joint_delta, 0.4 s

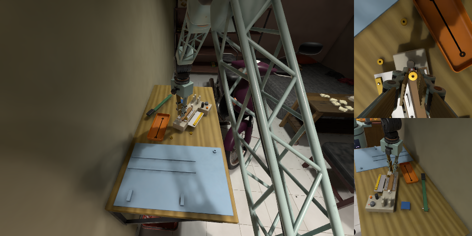R joints -18 43 96 0 42 -118, 805 251 128, -2 -1 -100, 70 72 -1, 20. Torso joints 145. Camera 63 217 760, 73 6 -68, 9 -100 0

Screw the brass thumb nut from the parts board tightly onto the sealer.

R499528459502505195480
